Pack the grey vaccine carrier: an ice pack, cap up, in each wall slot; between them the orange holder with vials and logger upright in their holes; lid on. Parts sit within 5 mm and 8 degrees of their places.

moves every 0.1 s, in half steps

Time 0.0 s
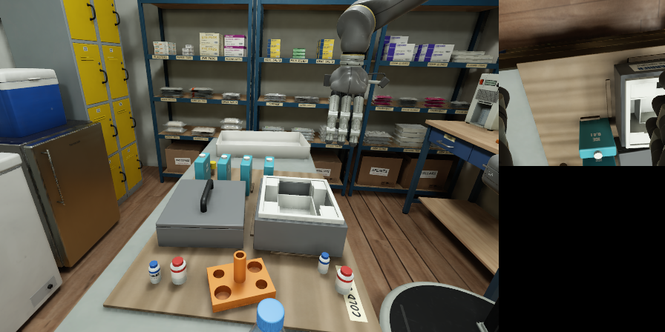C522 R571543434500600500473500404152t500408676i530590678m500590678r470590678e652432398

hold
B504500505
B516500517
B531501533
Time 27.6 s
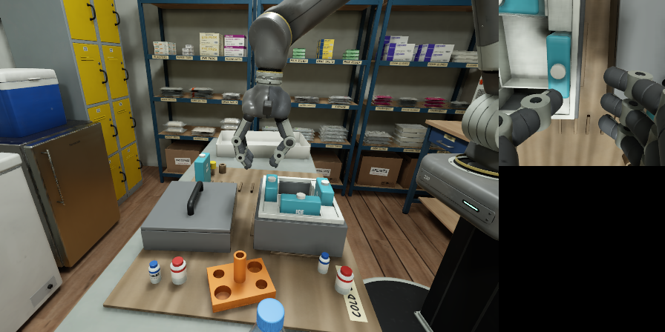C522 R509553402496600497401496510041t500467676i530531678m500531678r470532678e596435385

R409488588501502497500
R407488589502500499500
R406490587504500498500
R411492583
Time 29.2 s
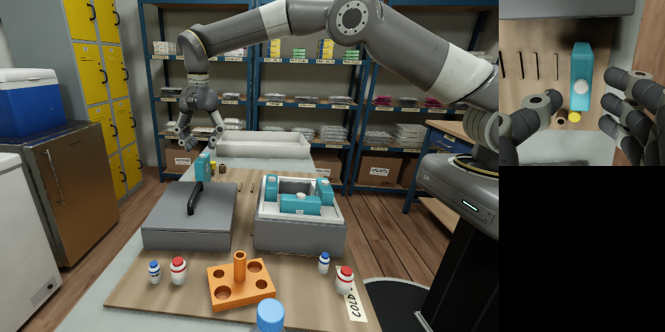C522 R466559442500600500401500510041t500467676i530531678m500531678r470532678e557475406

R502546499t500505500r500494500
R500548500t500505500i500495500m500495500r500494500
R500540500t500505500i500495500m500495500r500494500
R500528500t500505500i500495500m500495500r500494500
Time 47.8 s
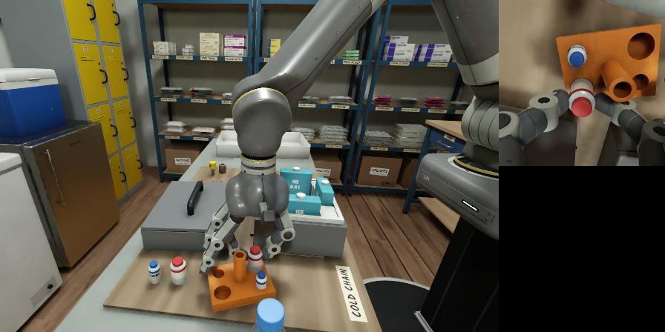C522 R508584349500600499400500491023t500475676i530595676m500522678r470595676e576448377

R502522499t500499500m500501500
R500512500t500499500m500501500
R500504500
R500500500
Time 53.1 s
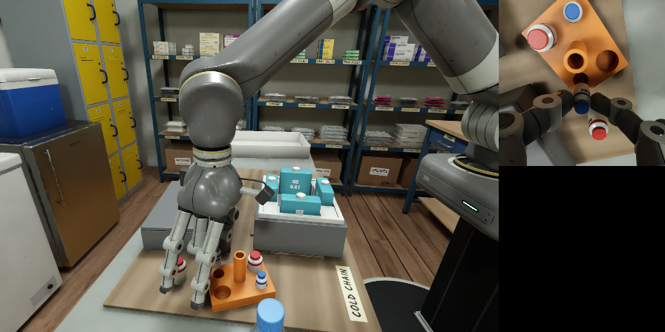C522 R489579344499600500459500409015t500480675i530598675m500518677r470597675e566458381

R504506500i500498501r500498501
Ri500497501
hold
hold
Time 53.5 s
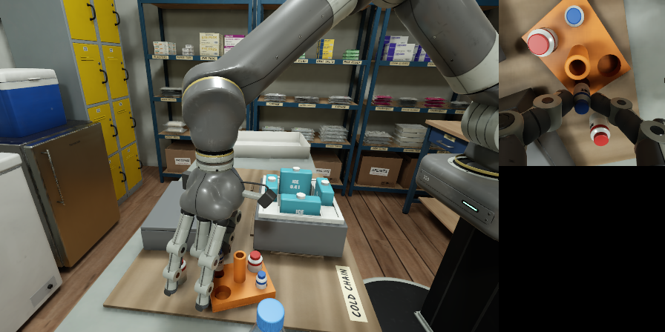C522 R490580344500600500458500409015t500480675i530594676m500518677r470595676e565458381

R500508500499500498500
R500518500
R498522501
R500522500t500507498m500490497
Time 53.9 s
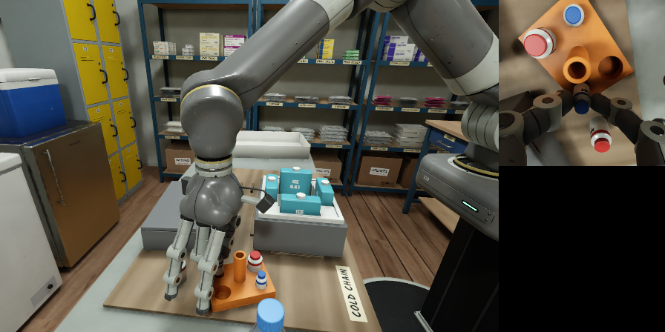C522 R490583344501600500458500409015t500480675i530594676m500518677r470595676e564460381

R500522500t500503499m500496499
R500522500t500499500m500501500
R500512500
Rt500499500
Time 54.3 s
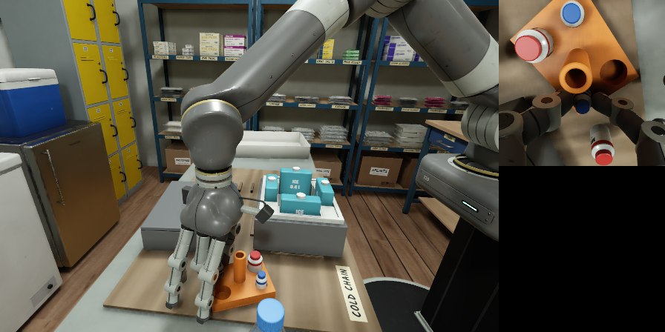C522 R490587344501600500459500409018t500478676i530594676m500520678r470595676e562462381

hold
Ri500502499r500502499
Rt500497500m500502500
Rt500494500i500514493m500506500r500514492
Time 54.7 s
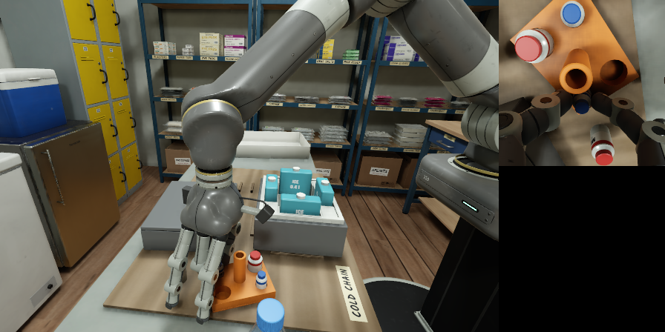C522 R490587344501600500458500409020t500477676i530595676m500520678r470596676e562462381

R500496500i500520489r500519489
R500484500r500520488
R500470500i500514490r500516489
R496458500500504500500i500511491r500510492
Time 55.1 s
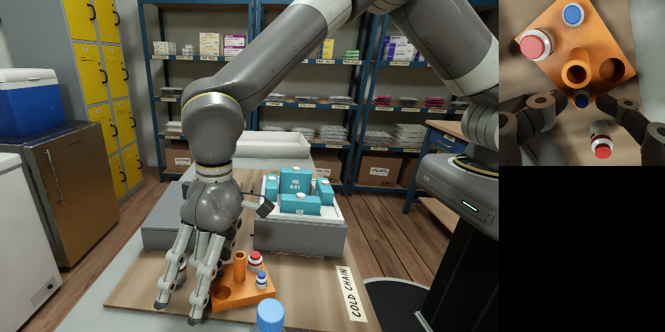C522 R490585344501600500458500409030t500472676i530614666m500525678r470617664e564460381

R489452501500510500500t500496500i500509493m500504500
R467458500500526500500t500494500m500506500r500503497
R443466501500546500500r500503497
R430480502500556500500
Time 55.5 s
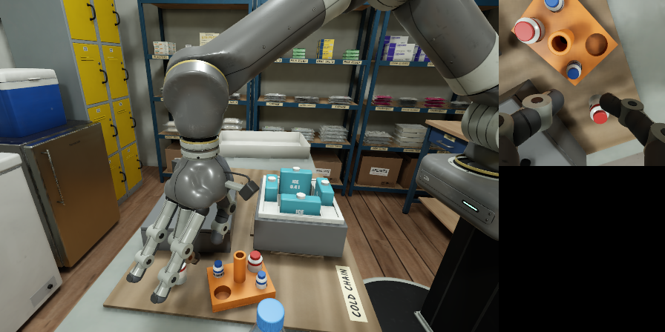C522 R482574344500600499440500420040t500468676i530625657m500531678r470622660e564461379

R432490502500556500500r500504496
R450504502503542501500
R468516502503526501500
R485512501501512502500r500503497
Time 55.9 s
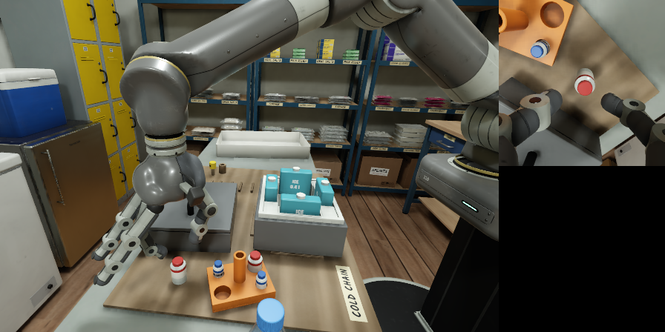C522 R471575345501600500417501444042t500466676i530624657m500532678r470622660e557469374

hold
hold
hold
R500516500r500503497
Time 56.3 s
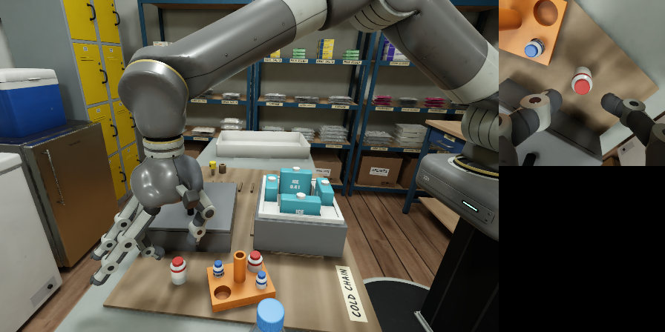C522 R470575345500600500417500445042t500466676i530624657m500532678r470621660e557469374

R500530500498500501500t500504500m500496500r500504496
R502542499t500505500r500504496
R500544500m500496500
R500538500t500505500m500496500
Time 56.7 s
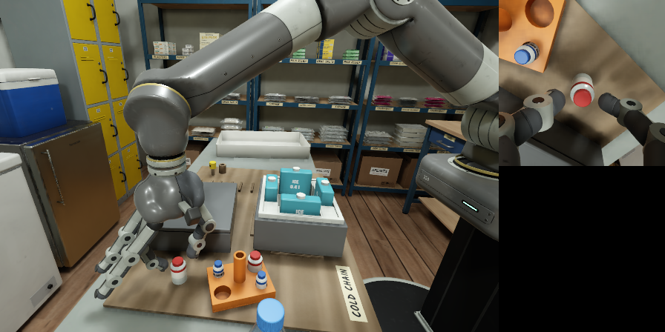C522 R470583345500600500417500445035t500470676i530624657m500528678r470620661e555473374

R500526500t500505500m500496500
R500514500t500505500m500496500
Rt500505500m500496500
Rt500499500m500496500
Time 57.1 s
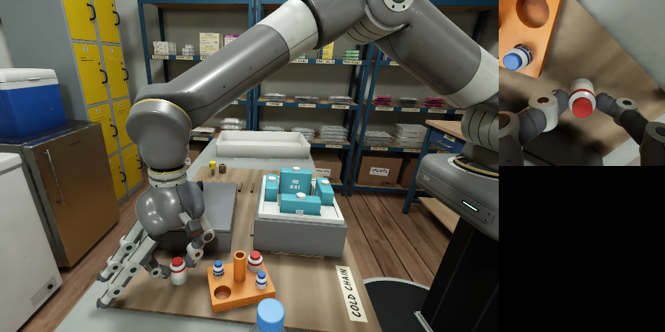C522 R470587345500600500417500445026t500475676i530624657m500524678r470620661e554474374

Rt500503499m500495499r500504496
Rt500507497i500496503m500489496r500501500
R500496500t500511496i500492507m500485494r500496503
R500480500i500493506r500493505
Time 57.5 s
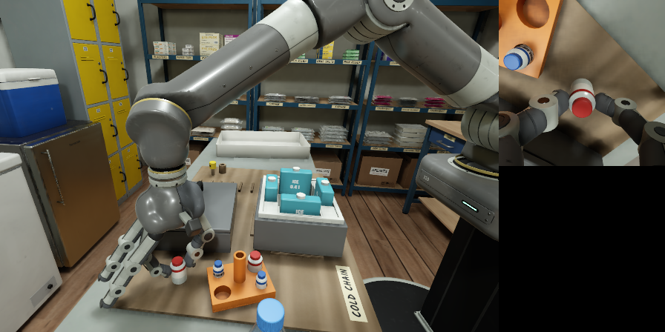C522 R470587344500600500417500445023t500476675i530619662m500522677r470617663e554474374

R500456500i500492506r500492506
R504426498500504500500t500510497i500492506r500492505
R513406494500510500500i500492505r500492505
R532408484500526500500i500492505r500492505
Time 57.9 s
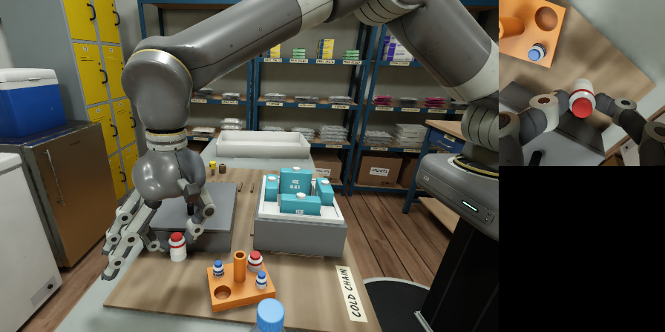C522 R471572344499600499415499448023t500476675i530611668m500522677r470608669e559467374

R554428474501546497500i500493504r500492505
R571468464501560497500i500493504m500485495r500492504
R577506461502564499500i500493504e542456482
R565546469500556500500i500494503r500496502e524478484
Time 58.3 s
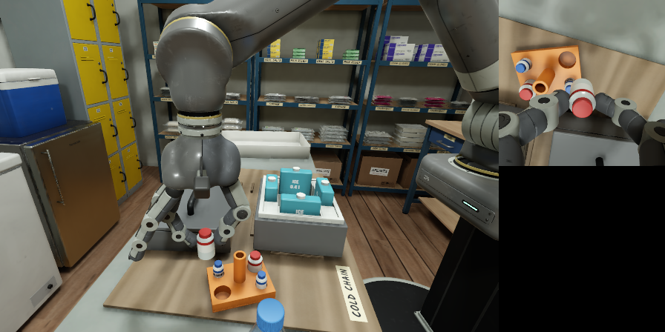C522 R488565336499600500400499493023t500476675i530601674m500522677r470598675e570454370

R547572478499540498500r500496502
R527570487499522498500
R511550495500508500500i500497501
R502524499500502500500
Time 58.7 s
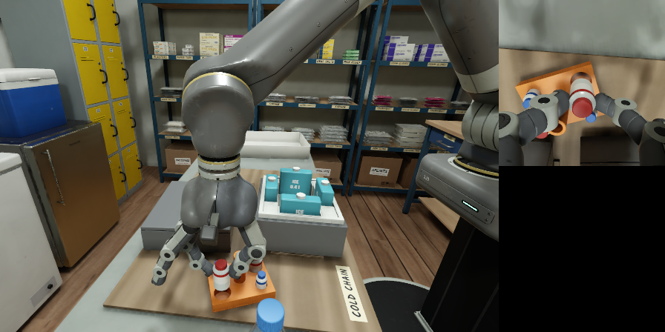C522 R493579334500600500400500508023t500476675i530596676m500522677r470595676e569456367

hold
hold
hold
hold
R503510501496500502500
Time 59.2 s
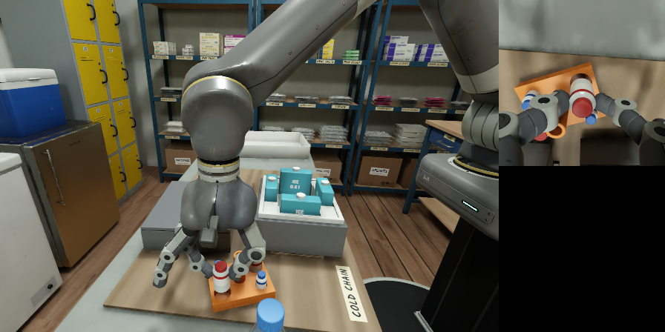C522 R493579333500600500400500508023t500476675i530595676m500522677r470595676e569456367

R504520503495500504500
R501522502
R502522499t500507498i500499500m500489496
R500524500t500502499m500496499
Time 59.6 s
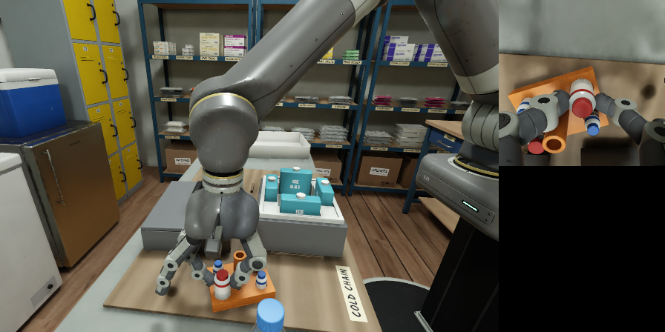C522 R493584333498600498400498508024t500476675i530595676m500523677r470595676e568457368

R500522500t500499500i500501500m500501500
R500512500t500499500i500501500m500501500
hold
hold
hold
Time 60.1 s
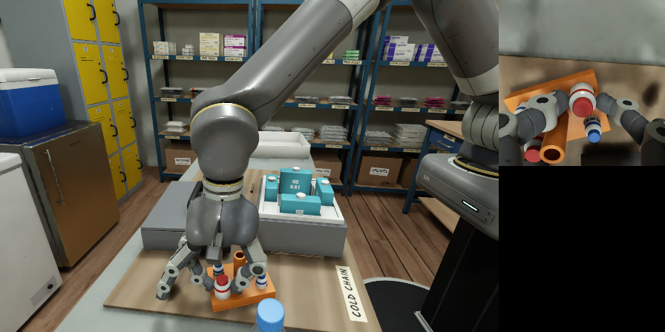C522 R493587334498600498400498508027t500474675i530596676m500525678r470595676e567458367

Rt500496500m500503500
R500496500t500493500i500514492m500505500r500514492
R500480500i500519489m500505500r500517491
R500462500i500519488r500516490
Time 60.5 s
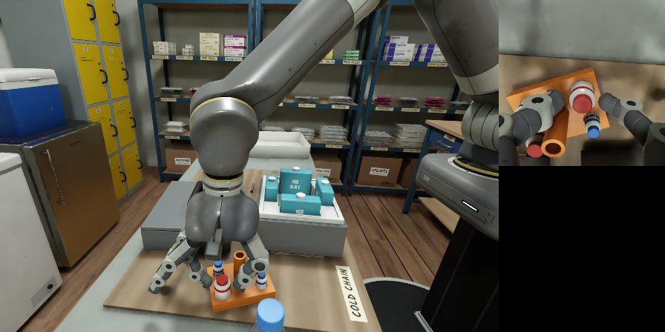C522 R493585334498600498400498508036t500469675i530607670m500529678r470606671e568457367

R500454500i500516489r500515489
R500458500i500511492r500513490
R500476500i500506495r500510492
hold
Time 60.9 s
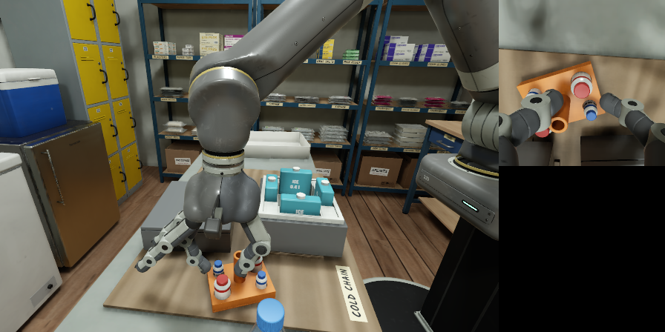C522 R493576334498600498400498508039t500468675i530623658m500530678r470623658e571454368

Ri500502498
Rr500503497
Rt500500501
Rt500492504i500496504m500509503r500500499
Rt500472507i500485512m500525505r500492506
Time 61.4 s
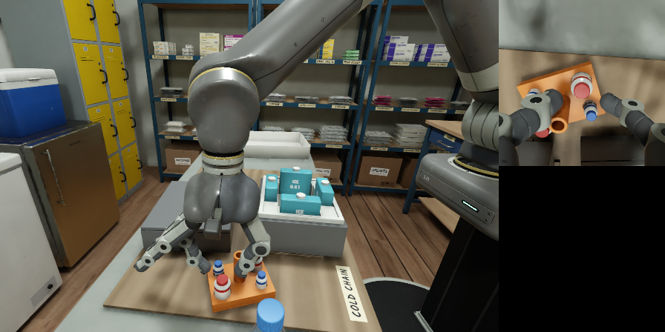C522 R493577334498600498400498508043t500466677i530624658m500532679r470620661e571454368

Rt500453503i500476516m500547502r500482512
Rt500450497i500472516m500547498r500476513
Rt500467495i500480510m500530496
Rt500483495m500517496
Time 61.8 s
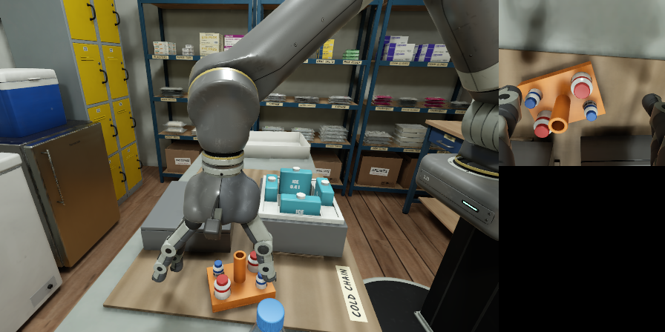C522 R493577334498600498400498508144t500416679i530595676m500583680r470593678e571454368

Rt500490496r500497500
hold
Rt500501498i500495500m500497499r500495500
R501498502t500511499i500487500m500488499r500487500
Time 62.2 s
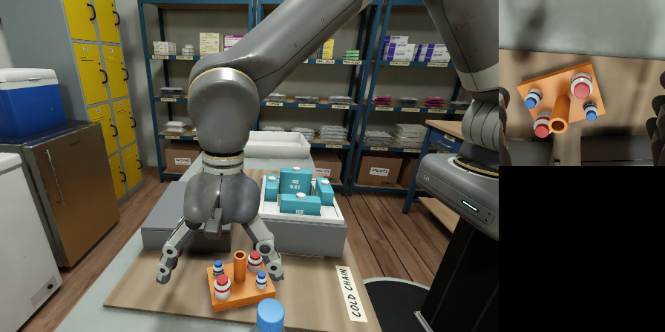C522 R493577334498600498400498508152t500409676i530589678m500589678r470589678e571454368

R501498502500498500500t500512500i500488500m500489500r500488500
R504496503500496500500t500510500i500489500m500489500r500488500
R504496503t500508500i500488500m500488500r500488500
R504494505500496500500t500507500i500488500m500489500r500488500
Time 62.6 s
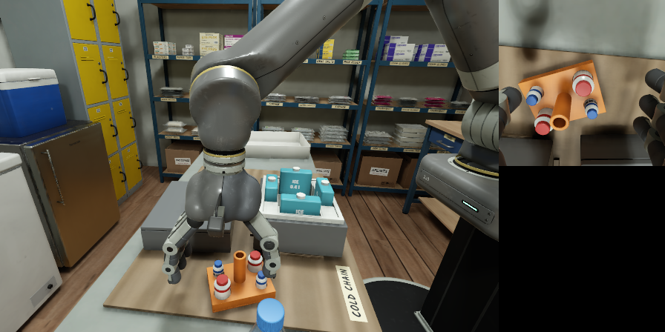C522 R494576334498600498400498506131t500421676i530575678m500575678r470574678e571453369

R504494505501496502500t500506500i500488500m500489500r500488500
R505494506501496502500t500507500i500488500m500488500r500488500
R505492506501494502500t500508499i500488500m500488500r500488500
R508492507501492502500t500509499i500488500m500488500r500488500
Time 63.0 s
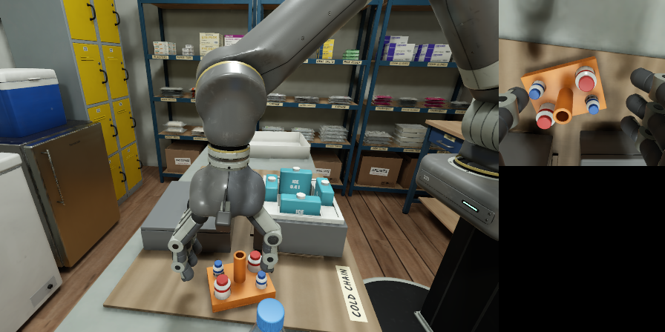C522 R495575335497600499400497502104t500431676i530558678m500558678r470557678e573452369

R509490509500492500500t500509500i500488500m500488500r500488500
R509488509500492500500t500510500i500488500m500488500r500488500
R510488511501492502500t500511500i500488500m500488500r500488500
R511490510501490502500t500511500i500488500m500488500r500488500
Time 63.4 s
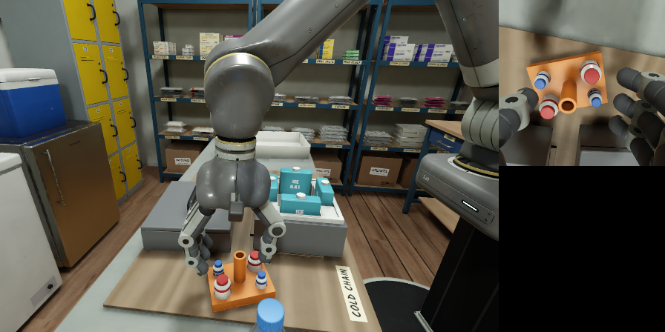C522 R497573337496600499400496496083t500440676i530545678m500546678r470544678e576449371

R511490508501490502500t500511500i500488500m500488500r500488500
R509490509501492502500t500511500i500488500m500488500r500488500
R509488509501492502500t500512500i500495500m500495500r500495500
R508490507501492502500t500512500i500495500m500495500r500496500
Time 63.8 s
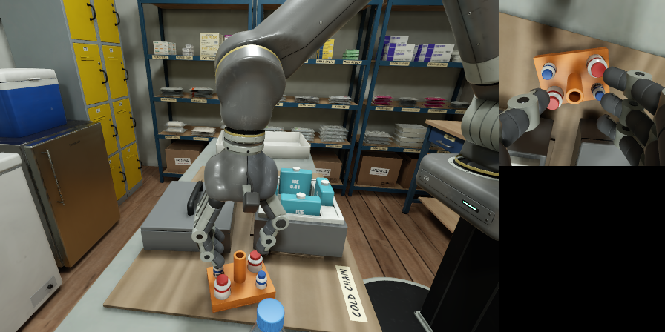C522 R499570339494600499401494488053t500454676i530530678m500531678r470529678e579446373

R505492506500494500500t500512500m500496500
R505494506500496500500t500512500
R505494506500496500500t500502500i500498500r500498500
R506494504500496500500t500504498i500497499m500497499r500497499
